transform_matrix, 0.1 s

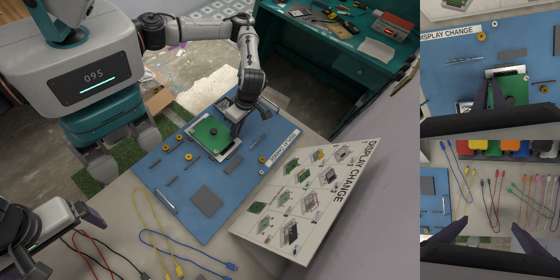R 459 -242 1059, 0 0 -100, 0 -100 0, 128. L 419 323 920, 1 0 -100, 12 -99 0, 13. Base. Camera 661 -81 1598, -35 39 -85, 65 76 8
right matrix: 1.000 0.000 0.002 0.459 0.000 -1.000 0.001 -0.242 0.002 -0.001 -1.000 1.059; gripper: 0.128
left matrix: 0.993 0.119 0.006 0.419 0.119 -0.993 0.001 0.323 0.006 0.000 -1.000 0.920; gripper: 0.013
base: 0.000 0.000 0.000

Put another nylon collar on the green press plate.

right matrix: 1.000 0.000 0.000 0.460 0.000 -1.000 0.001 -0.241 0.000 -0.001 -1.000 1.059
left matrix: 0.993 0.114 0.003 0.419 0.114 -0.993 -0.004 0.323 0.003 0.005 -1.000 0.914; gripper: 0.008
